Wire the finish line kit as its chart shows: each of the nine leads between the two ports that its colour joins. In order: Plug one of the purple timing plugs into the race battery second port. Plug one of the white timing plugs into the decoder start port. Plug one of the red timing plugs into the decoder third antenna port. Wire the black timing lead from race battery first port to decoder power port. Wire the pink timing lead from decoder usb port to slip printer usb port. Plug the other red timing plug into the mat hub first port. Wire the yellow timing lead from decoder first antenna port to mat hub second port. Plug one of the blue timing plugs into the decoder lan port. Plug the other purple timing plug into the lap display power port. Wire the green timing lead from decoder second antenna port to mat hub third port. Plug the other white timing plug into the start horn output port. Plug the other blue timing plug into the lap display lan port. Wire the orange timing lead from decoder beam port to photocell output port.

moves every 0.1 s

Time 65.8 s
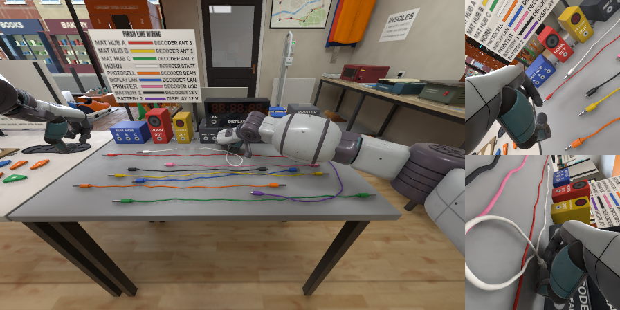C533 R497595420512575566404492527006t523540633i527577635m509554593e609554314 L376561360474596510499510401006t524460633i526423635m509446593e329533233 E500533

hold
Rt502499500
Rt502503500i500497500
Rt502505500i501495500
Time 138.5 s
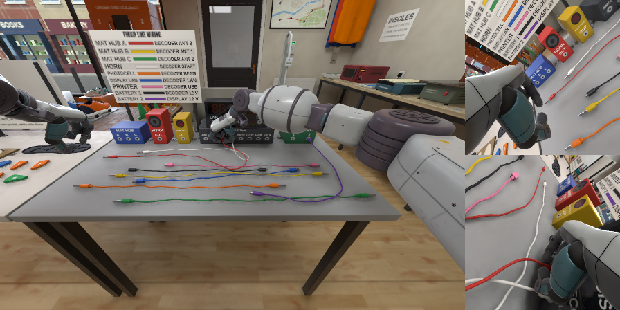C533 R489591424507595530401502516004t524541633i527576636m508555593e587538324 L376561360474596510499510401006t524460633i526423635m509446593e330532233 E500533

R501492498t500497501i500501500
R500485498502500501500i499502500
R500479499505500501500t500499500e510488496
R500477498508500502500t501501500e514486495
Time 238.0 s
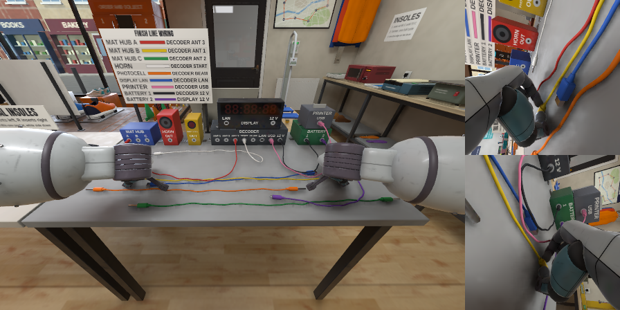C533 R601595362567574507500490600000t524543633i527574636m509554593e658535267 L406596360434574505502509400001t523456633i527425636m509445593e347527275 E500533

Rt500498500i500499499 Lt501500499i500502499
Rt501504498i501494497m500500498 Lt501495497i501507497m500500497
Rt501509495i502489494m500499496 Lt502490494i502511494m500501496
Rt502513494i503486493 Lt502489494i502512493
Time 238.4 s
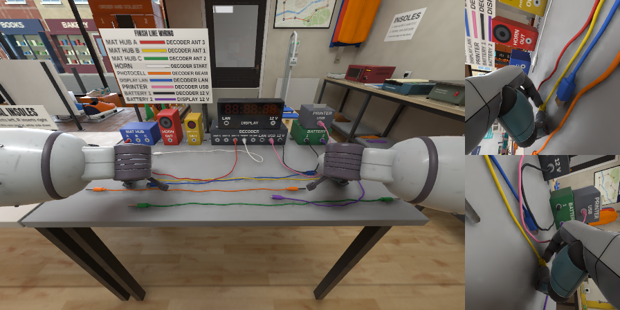C533 R601595362567574507500490600000t524544632i527573635m509554591e658535267 L406596360434574505502509400000t524455632i527426635m509445590e347527274 E500533

Rm500500496 Lt502488495i502513494m500500496
Rm500500496 Lm500500496
R500503499m500500496 Lm500500496
Rm500500496 Lm500500496
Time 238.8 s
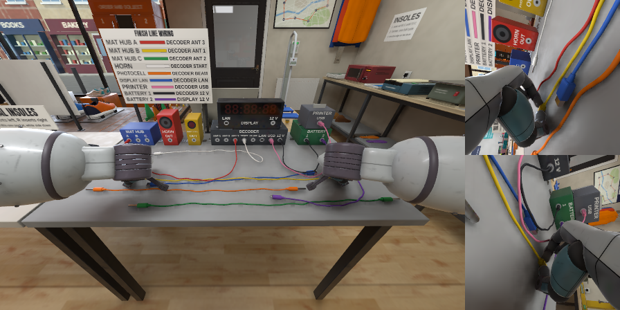C533 R601595362567574508500490600000t524544633i528573635m509554586e658535267 L406596360433574505502509400000t524455633i527426635m509446586e347527275 E500533

R500502499m500500496 L499502499
R499495499 L499495499t502489494m500500496
R498485497m500500497 L499487497e500493496
R495475491t501511495i501488494m500501497 L500478493499501500500t502490495i502512494m500499497e497488492
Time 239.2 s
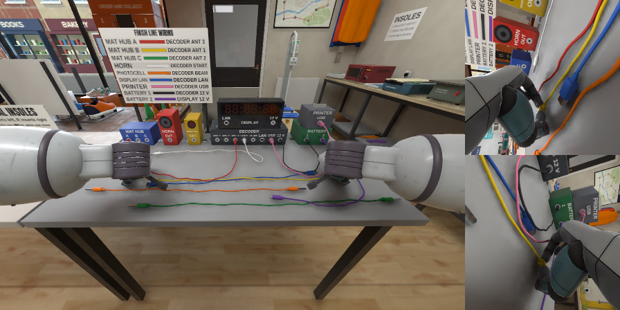C533 R600593361567574507500491600000t524544633i528573635m509554582e658534266 L406594359433574505502509400000t524455633i527427635m509446581e346526273 E500533

R494471485t501507497i500492496 L500474489499504501500t501494497i501508496m500499498
R494477482t501505498i501493497m500501498 L500479487499510501500t501496498i501506497m500499498
R494482484t501507497i501492496m500502499 L500484488499515501500
R492486486t502508496i502491495m500501499 L498488491498518502500t501495498
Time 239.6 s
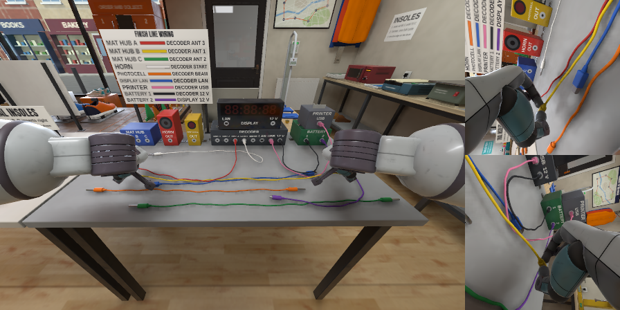C533 R598584354567574508499490600000t524544633i527572636m509555579e659532263 L406586355433574513489507401000t524456633i527427635m509444578e342525265 E500533

R489487487t501508496i501492496 L497489495498518502500t501493497i501508496
R486488488t501506497i501493497 L496489499498518501500t501492496i502509495
R484489490 L494489503498519501500t501490495i502510495e487503466
R481489492t501507496i502492496 L492488508498519501500t501489494i502511494e488505468
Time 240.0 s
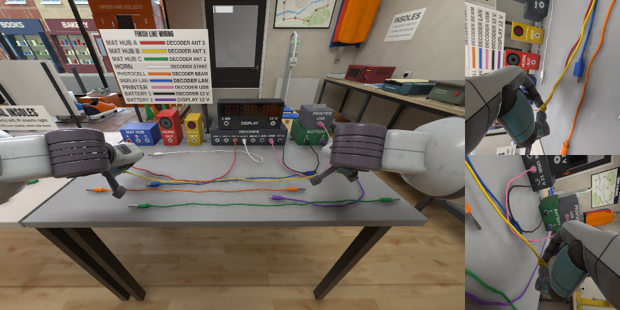C533 R592578349567574508499491600000t524544633i527572636m509556578e658530265 L405581355437572528463503407000t524456633i527427635m509444578e335526251 E500533

R477490494t501506497i501494497 L491488513497519501500t502488494i502513493e489510472
R474491496499497499500 L489489518498519501500e492512477
R472492499499494499500 L487489522498519501500t502487494
R469493500499489499500 L486489525498519501500
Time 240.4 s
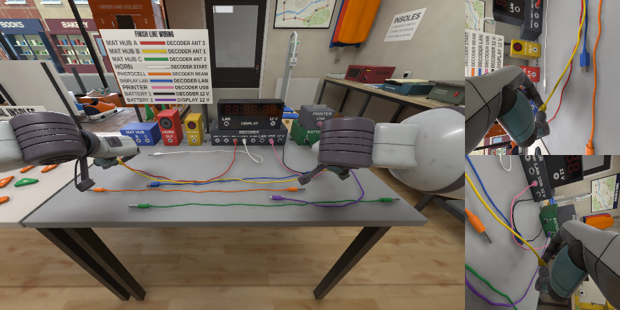C533 R582574347567574510495491599000t524544633i527572636m509556578e654527273 L401576363444572541439499420000t524456633i527427635m509444578e332530242 E500533

R467494500499484500500e494493508 L486490526498519501500e499502493
R467495500499481500500t501507497i501493496e496493505 L485493528498519501500e499500495
R465495501499481500500t501508497i502492496e496495505 L484494529498518501500e500498500
R463497503499481500500t501509496i502490495e494496508 L483496530498518501500e502498506
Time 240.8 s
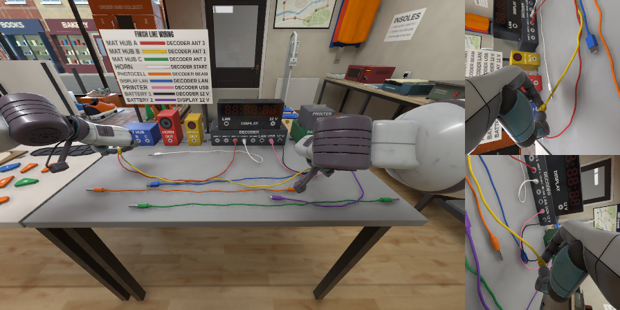C533 R567572348563573525470493595000t524544633i527572636m509556578e651525276 L395573374455572553421495440000t524456633i527427635m509444578e331530241 E500533

R462498505499481500500t501511495i502489494e492496510 L483499531498519501500e503495508
R460499506499481500500t502512494i502488493e491498511 L482502532498519501500
R459500507499481500500t502514493i503487492e489497513 L483502533499518501500
R457500511499481500500i503487493 L484503531498518501500
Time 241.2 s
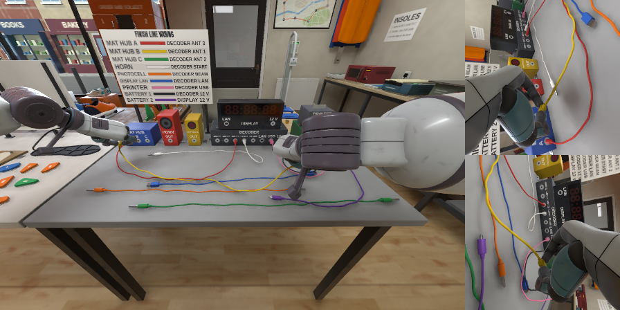C533 R550572351556573540446495584000t524544633i527572636m509556578e646523282 L389573388469573561407492463000t524456633i527427635m509444578e333528246 E500533

R455500515499480500500 L486503529498518502500
R453500520498481500500e483498520 L489503527499518502500
R453499523499481500500e480497521 L492504524499517501500
R453499526499482500500e480497521 L495503520499514501500
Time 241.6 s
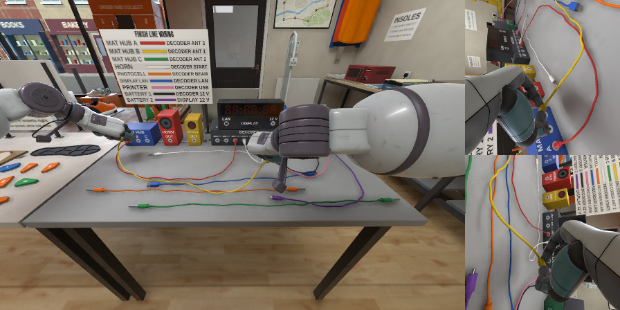C533 R530571359544573552425498566000t524544633i529572636m509556578e638522291 L384574400484574565401489488000t524456633i527427635m509444578e337528257 E500533

R454499528499483501500e478499522 L496503517499510501500
R455498530499484501500e477499521 L498503514499505501500
R456498532500484501500e476499520 L500502513t501488495i502512494
R458499535500484500500e475499520 L501503511t501493497i502508496
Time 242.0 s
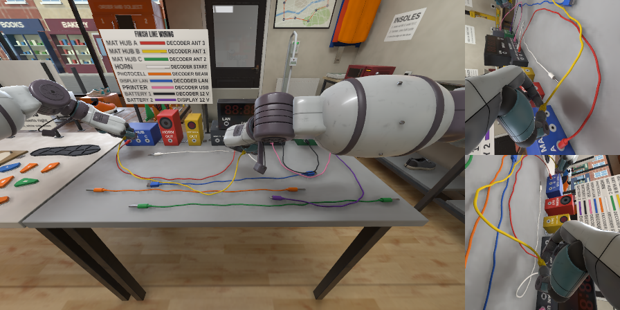C533 R510570372532574560412499548000t524544633i529572636m509556578e627521301 L384576406489575566401488498000t524455633i527427636m509444578e341528264 E500533

R460501537500484500500e475500519 L501503510t501494498i501507497
R462502539499483501500e475503518 L500503508
R464503541499483501500e475502517 L500502508t501494497
R468505544500483501500e475502516 L501501507
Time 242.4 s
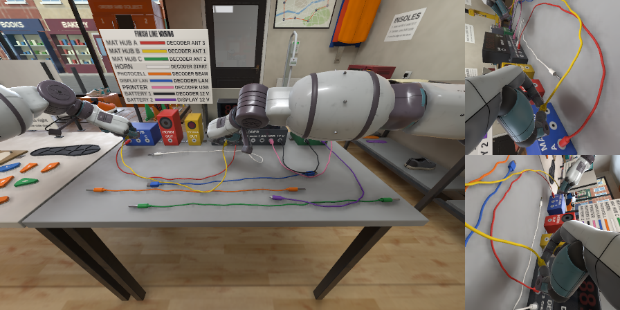C533 R493571388518575564403500526000t524544633i529572636m509556578e616520309 L384576410489575566401488497000t524456633i527427636m509444578e343528268 E500533

R472507546500483500500e473502516 L501501505
R479509545500485501500e476505514 L500500503
R484509541500489501500e477508513 L500500502
R490508533500494501500e482509510 L500500501
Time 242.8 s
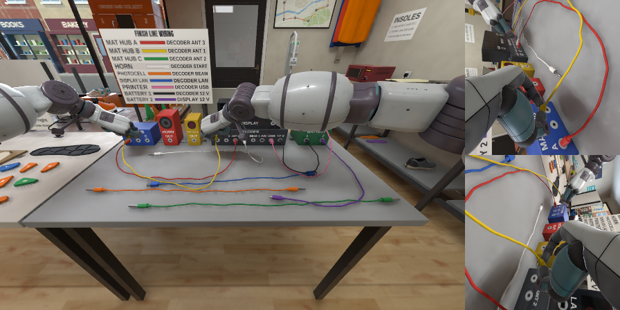C533 R483574406505575566400501506000t524544633i529572636m509556578e604521315 L384577411489575566401488497000t524456633i527427636m509444578e344528269 E500533

R494505523e486504507 L500499501501501500500
R498504512501499500500e494503503
Rt503511494i501488493 L500500500500500500500
Rt502507497i500492496
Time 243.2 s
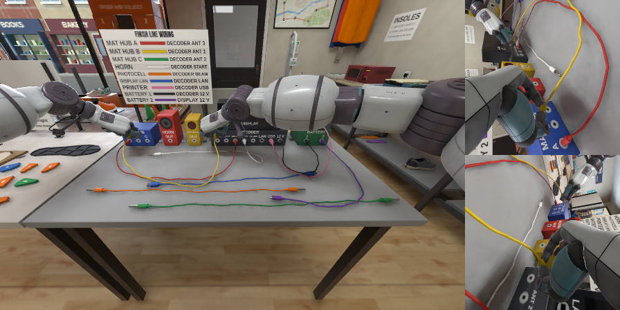C533 R481576412503575566400501503000t524544633i528572636m509556578e600523318 L384577412489574566401488498000t524456633i527427636m509444578e344528270 E500533

Rt502505498i500494497
Rt501506497i500494497
hold
hold
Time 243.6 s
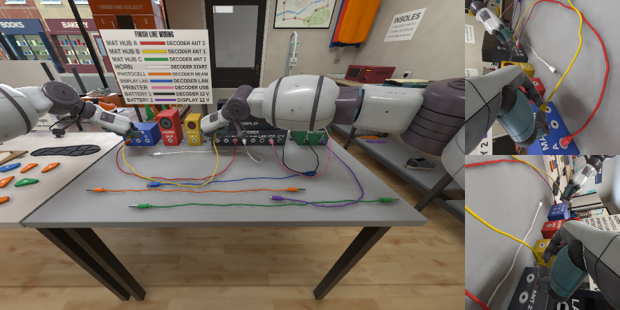C533 R481576412503575566400501503000t525544633i527572636m509556578e600523317 L384577412489574566401488498000t524456633i527427636m509444578e344528270 E500533

hold
R501508499 L498508499
R501517499 L496517498
R501527500 L494526499
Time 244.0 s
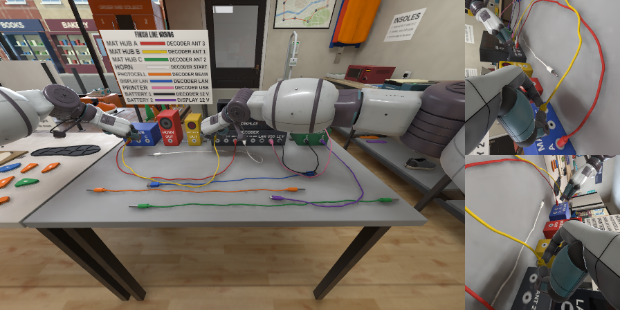C533 R481579412503575566400501503000t525544633i527572636m509556578e601525318 L383581412489574566401488498000t524456633i527427636m509444578e343530270 E500533

R500529503500500501500 L493528502
R501524507e498511502 L494524506
R501515510 L497515510
R501505509t501507496i501493496 L499506510e506500510
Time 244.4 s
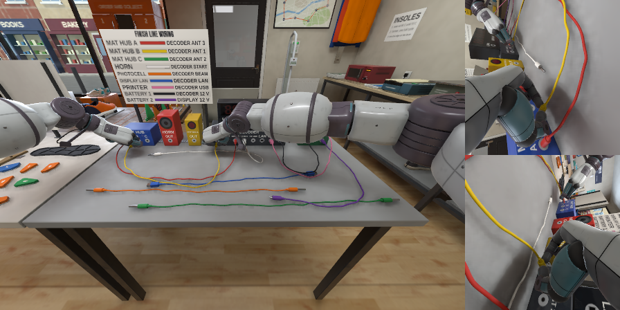C533 R482589415502575566400500503000t525544633i527572636m509556578e600530318 L381590414489574566401488498000t524456633i527427636m509444578e344534271 E500533

R500502506t501507497i501493497 L500502507e504499506
R500499506 L500499506501500500500e503499505
R500502507 L500501506e503502505
R500498509 L500499508e504499506
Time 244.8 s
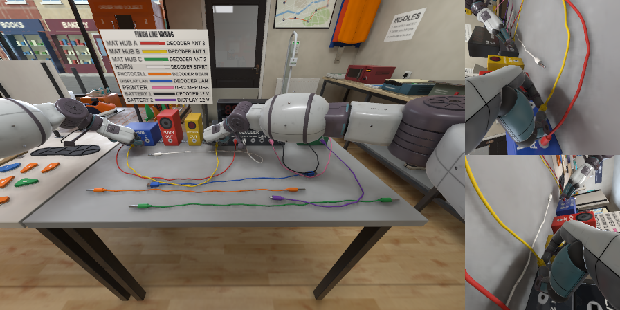C533 R481589418502575566400500503000t525544633i527572636m509556578e598531319 L381590417490574567401488498000t524456633i527427636m509444578e346534274 E500533

R500502507 L500502507
hold
Rt500508496i501493496 L500500502t500493497i501508496
R501501502t501510495i502491495 Lt500491496i502509495
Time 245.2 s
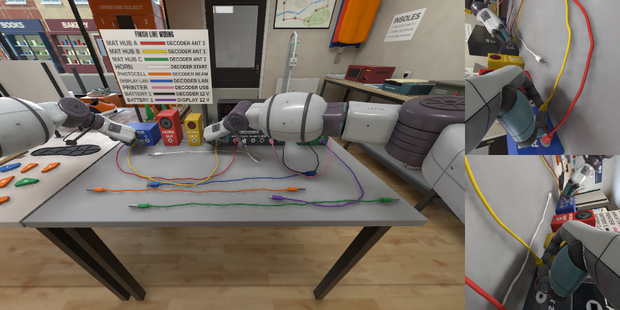C533 R481589419502575566400500503000t525544633i527571635m509556578e597531320 L381590419490574566401488498000t524456633i527428636m509444578e347534276 E500533

Rt501511494i502490494 Lt500493497i502508496
Rt501509496i502492496 Lt500494497i501507496
R500501501t500503499i500497499 L500501500t500498499i500502499
R500501500t500499500i500501500 L500501499t500501500i499500500
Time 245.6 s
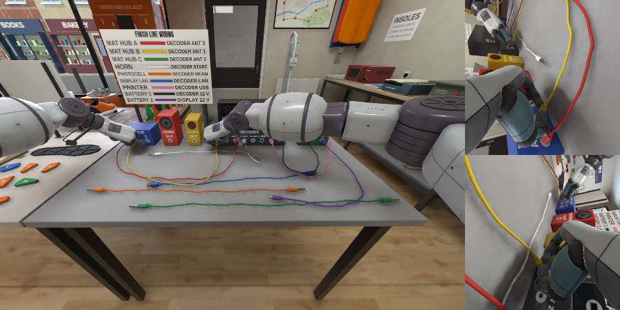C533 R481589419502575566400500503000t525544633i527571635m509556578e597531320 L381590419489574567401488498000t524456633i527428635m509444578e347534276 E500533

R501502499 Li500499500
R501503499t500498500i500502500 L500502499t500501500i500498500
R501505499 L500504499t500501500
R500505500t500497500i499503500 L499505500t500503500i499497500
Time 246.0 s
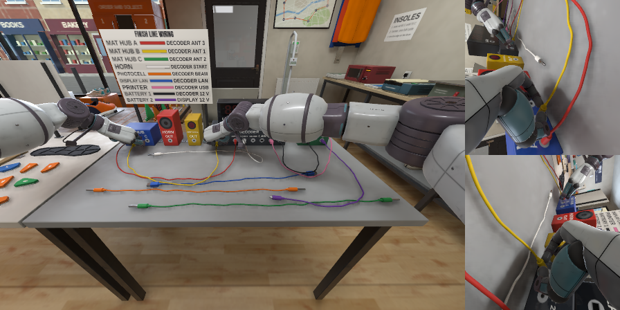C533 R482590419502575566400500503002t525542633i527573635m509556578e598531320 L381591418489574567401488498002t524457633i527426636m509444578e347534275 E500533

R500504500t500497500i499503500 L499503500t500503500
Li500498500
Rt500499500m500499504
Rt499503500i500498500m500499515 L500500500t500498500i500502500m499501515
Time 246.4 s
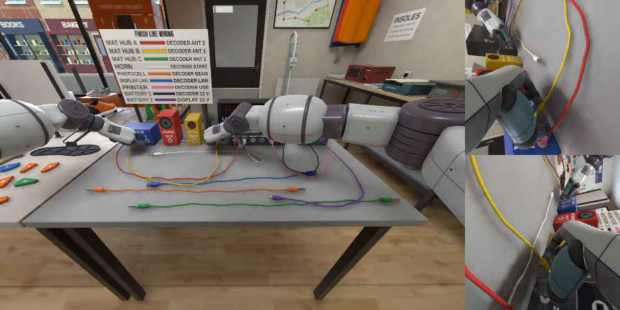C533 R482591419502575566400500503006t525539633i526576635m509555579e598532320 L381592418489574566401488498006t524460633i526423636m509444578e347534275 E500533

Rt499506500i501495500m500499514 Lt500494500i500505500
Li500505500
Rt500499500i500499500 Lt501500500i500501500
Rt501505497i501494497m500500499 Lt501495497i501507496m500500499
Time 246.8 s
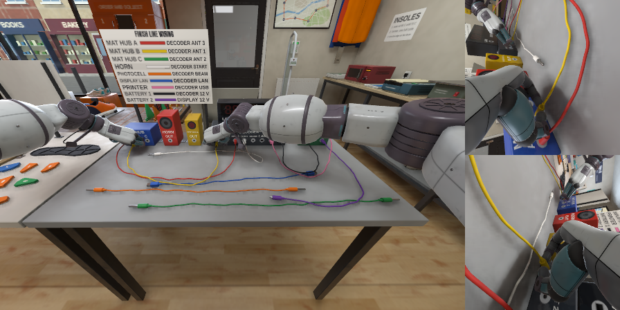C533 R482591419502575566400500503001t524542634i527574636m509554593e598532320 L381592418489574566401488498000t524457634i526426636m508446593e347534275 E500533

Rt501512493i502488493m500499496 Lt502488494i503513493m501501496
Rt502517491i503484491 Lt502483491i503517490
Rm500500496 Lm500500496
R500500501t502516492i503484491m500500496 Lt503483492i504517491m500500496
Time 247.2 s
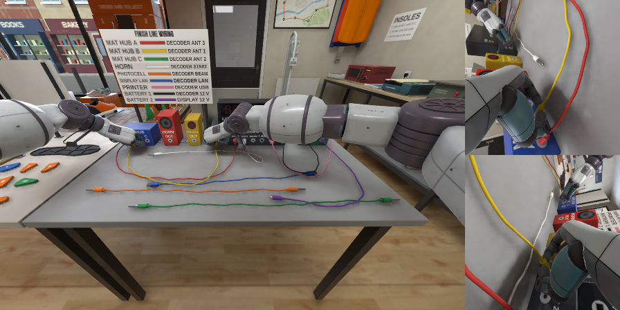C533 R482591419502575566400500503000t524544632i527572635m509554589e598532320 L381592418489574566401488498000t524455633i527427635m509446589e347534275 E500533

Rm500500496 L500500501m500500496
R500499501m500500496 Lm500500496
R500499503m500500496 L500500503
R500499504 L500500504m500500496
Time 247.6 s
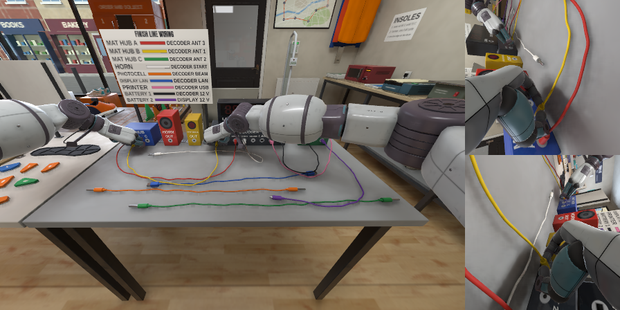C533 R482591419502575566400500503000t524544632i527572635m509554583e597532320 L381592418489574566401488498000t524455633i528428635m509446584e347534276 E500533

R500500505m500500496 L500500505
R500500506 L500500505m500499497
R500500506 L500500505
R500500505t502512495i502488494m500501499 L500501505t502488494i502513493
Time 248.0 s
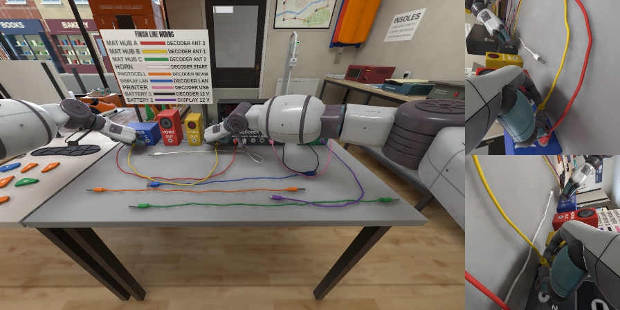C533 R482591421502575566400500503000t524544632i527572635m509554580e597533320 L381592420489574566401488498000t524455633i528428635m509445580e348535277 E500533

Rt501504498i501496498m500500501 Lt500496498i500505498m500501500
Rt500499500i501500500 Lt500501500i499500500m500501501
R500500501i500501500 L499501501i500499500
Rt500499500 L499501501t500501500
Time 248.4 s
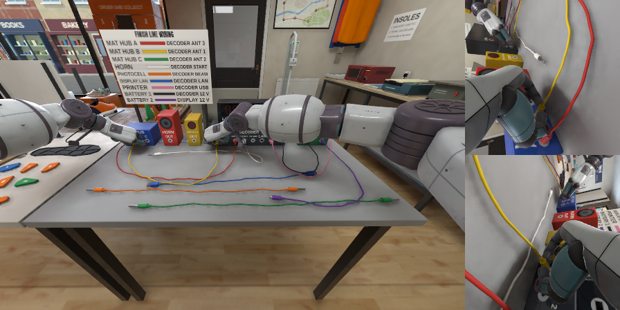C533 R482591421502575566400500503001t524542632i528573635m509554580e596533320 L381592420489574567401488498000t524457633i527426636m509446581e348535277 E500533

Ri499501500 Lt500501500i501499500
Rt500497500i500503500 Lt500503500i500497500
Lt500505500i500496499
Rt500497500
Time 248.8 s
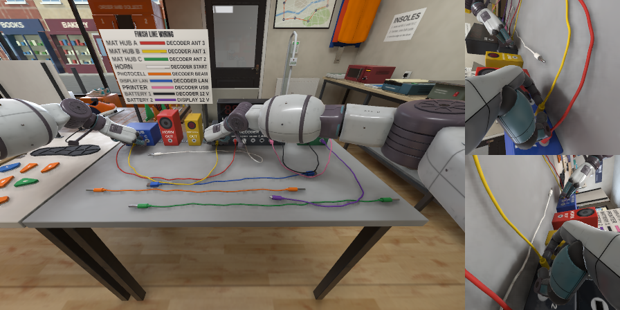C533 R482591421502575566400500503005t524540632i527576635m509554581e596533320 L381592420489574567401488498005t525460633i528423635m509446581e348535277 E500533

Rt500499500i499502500m500500505 Lt500504500i500499500
Rt500500501m500500508
Rt500500501m500500508
Rm500501507 Li500501500
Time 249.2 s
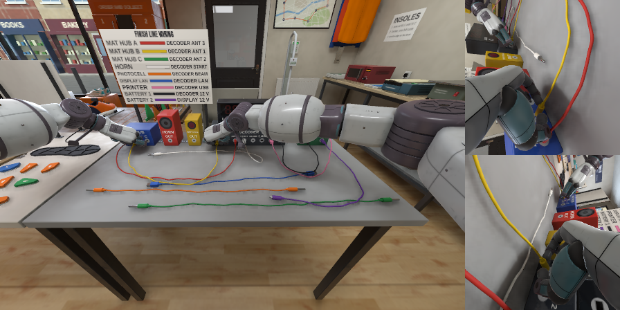C533 R482591421502575566400500503006t524539633i526578635m509554589e596533320 L381592420489574566401488498007t524462632i528422636m509446581e348535277 E500533

R500501499 L500501500t500501501
R500500498499500500500 L500501499499500499500
R500500495493502501500m500500501 L499500496494499498500
R500499491486504503500m500500501e495496502 L499500494489497496500t500500501
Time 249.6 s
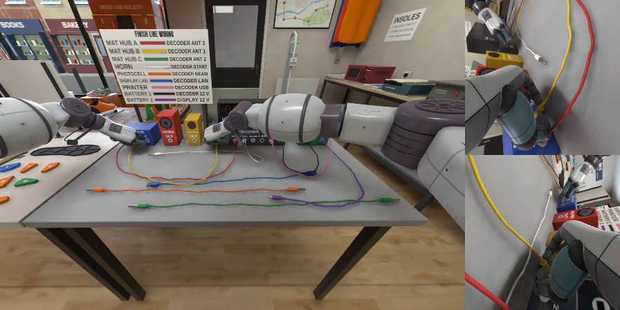C533 R482591419502579561400499505007t524539633i526578635m509554592e596533320 L381592419490578562401489497008t524462633i528423635m509446581e348534277 E500533

R500500489481505503500 L500500494487495495500
R500499490481505503500 L501501494486495495500t501499500
R500501494481505503500 L500501494486495496500t501498500i500499500m500500503e510493514
R500500499482505503500 L500501496486495496500i499499500m500500507e512491515
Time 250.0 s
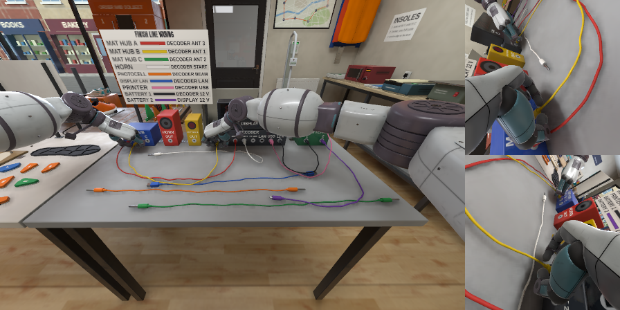C533 R482592415502593537401497513007t524539633i526578635m509554593e593533321 L381592415492589545400495492007t524461633i527422635m509446583e352532282 E500533

R500500501488503502500 L500500498486495495500m500500508
L500500500486495496500i499500500m500500507
L500501500491497498500m500499505
L500500500497499499500t501500500
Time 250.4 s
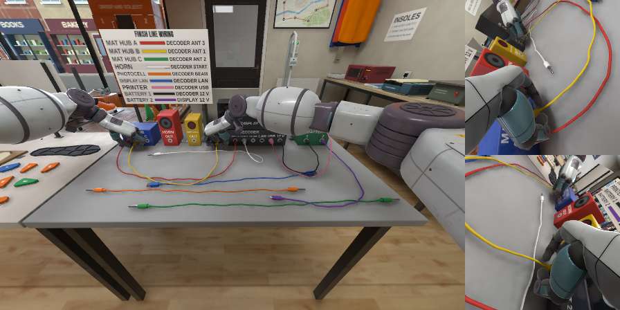C533 R482592415501595531401496515007t524539633i526578635m509554593e591534322 L381593414494595530401498487007t524461633i526422635m509446591e357530288 E500533

hold
Lm500500501
L500501500t501501500
Rt500501500i500498500 Lt500499500i500502500
Rt500505500i501495500 L500501501t500495500i500505500
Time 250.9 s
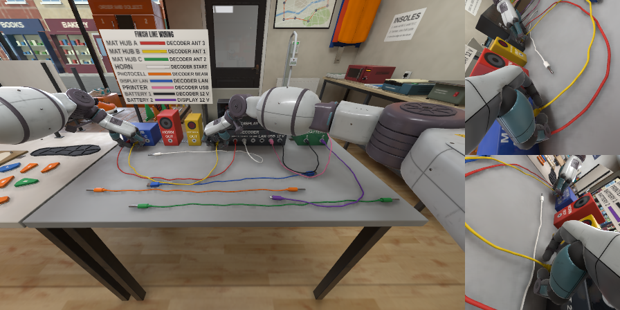C533 R482592415501595531401496515007t524539633i526578635m509554593e591534322 L381593414494595531401498487007t524461633i526422635m509446593e357531288 E500533

Lt500495500
R500499500i501495500 Li500505500
Rt500503500i501495500 L501500501t500496500i501505500
Ri500495500 Li501505500
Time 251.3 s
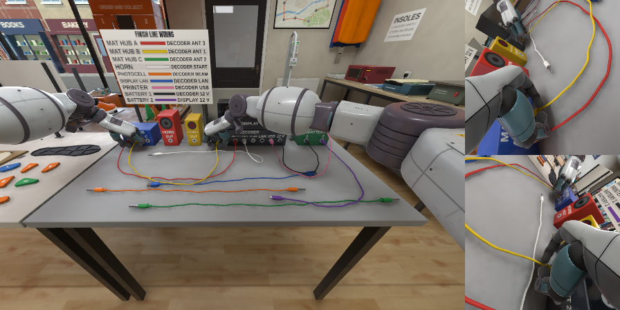C533 R482591415501595531401496515000t524544633i528570635m509554593e591534322 L381593415494595531401498487000t524456634i527429636m509446593e357531289 E500533

R500501501t500503500i500495500 L500500502t500496499i500501499
R500501502t499500500i499500500 L499501502t500495499
R500501504t500506497i501494497m500500498 L499501503t500497498i500504498
R500500506t502513493i503488493m500499496 L500501506t501491495i502511495m500500497
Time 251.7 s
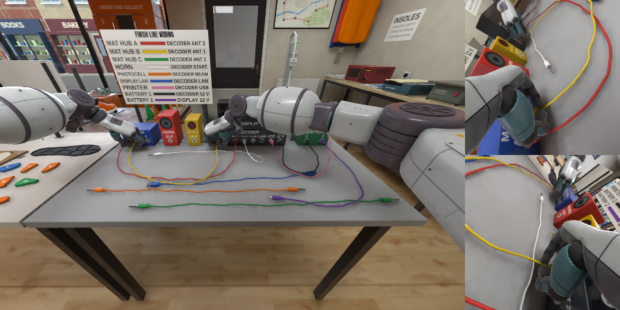C533 R482592415501595531401496515000t524545633i527568635m509554592e590535323 L380593415494595531401498487000t524453633i527430635m509446593e358531289 E500533

R500500508t503518490i504483490 L501501508t502486491i503517491m500501496
R500500509m500500496 L500501509t502484491i503516491m500500496
R500501510i502485491m500500496 L499501510m500500496
R501501512500500499500m500500496 L499501511i501515491m500500496
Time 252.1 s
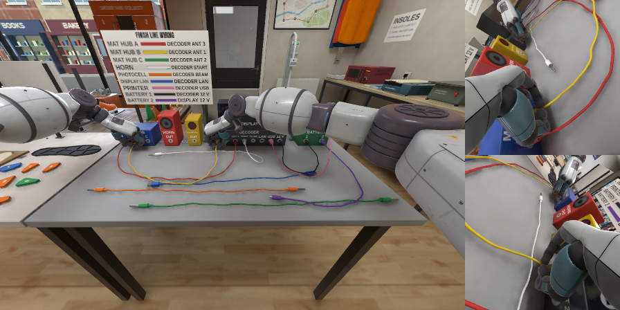C533 R481591417501595531401496515000t525546633i528566634m509554587e589536324 L381593417495595531401498487000t526453632i530432634m509446588e360532292 E500533

R502501513m500500496 L500501513m500500496
R501501513m500500496 L499501515m500500496
R501501513 L499501515
Rm500500497 Lm500500496
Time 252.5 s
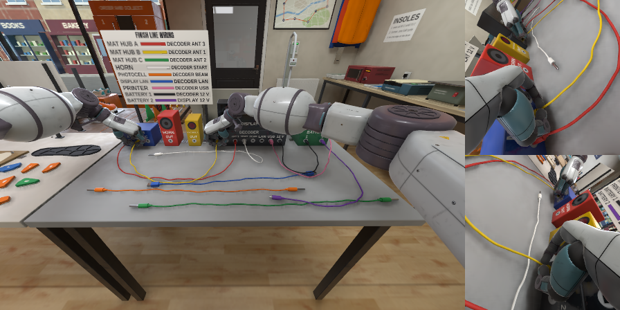C533 R481592420501595530401497514000t525545633i528566634m509554582e586537325 L381593420494595531401498487000t526453632i528432634m509446583e362532295 E500533

R502500511 L498501510
Rm500501498
Lm500498498
R502500507m500502498 L498501506
